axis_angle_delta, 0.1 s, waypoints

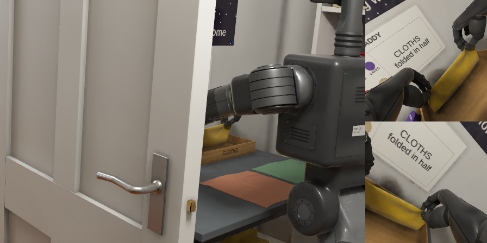R 733 -285 97, 48 8 -88, 87 13 48, 0, tips 17 45 122, 25 57 125, 5 53 124, -10 43 56, -22 42 51. L 694 -93 88, 48 -8 -88, -86 13 -48, 0, tips 16 -43 122, 24 -55 125, 6 -54 124, -10 -43 56, -22 -42 51. Base. Camera -895 1160 537, 78 -59 -20, -59 -80 8

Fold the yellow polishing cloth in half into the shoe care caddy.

right position: -1.2 -0.2 -1.2; rotation: -0.32 0.95 0.00 1.4; gripper: 0.0; thumb: 0.0 1.5 -0.7; index: -0.3 -1.1 -0.4; middle: 0.0 -0.7 -0.4; ring: 0.0 0.1 -0.1; little: 0.1 -0.1 0.1
left position: -1.2 -0.2 -1.1; rotation: 0.40 0.87 0.30 1.7; thumb: 0.1 -1.6 -0.7; index: -0.2 0.9 -0.4; middle: 0.0 0.7 -0.4; ring: 0.0 0.1 0.1; little: 0.1 0.1 0.1
base: 0.1 0.0 -0.1
